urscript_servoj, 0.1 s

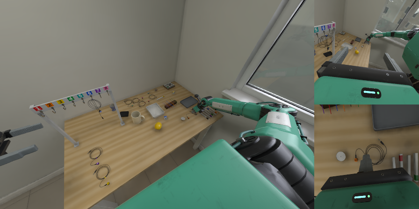R joints 21 73 -48 77 -96 39 -12, 539 -647 61, 39 4 -92, 13 -99 1, 0. L joints 15 57 -3 121 129 -62 137, 474 228 466, 13 -98 -15, -97 -16 18, 110. Torso joints 766. Base. Head -29 44. Camera 126 -41 781, 63 -35 -69, -48 -88 0
servoj([0.3693, 1.2794, -0.8303, 1.3369, -1.6835, 0.6795, -0.2017]) # right
rq_move(255) # right
servoj([0.2556, 0.9923, -0.0499, 2.1035, 2.2596, -1.0742, 2.3925]) # left
rq_move(0) # left
set_torso([0.766])
set_base([0.000, 0.000, 0.0000])
set_head([-0.5022, 0.7619])

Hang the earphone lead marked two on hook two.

servoj([0.4299, 1.3423, -0.8230, 1.4176, -1.7162, 0.8179, -0.1761]) # right
servoj([0.2561, 0.9918, -0.0510, 2.1027, 2.2590, -1.0743, 2.3920]) # left
set_base([0.000, 0.000, 0.0003])
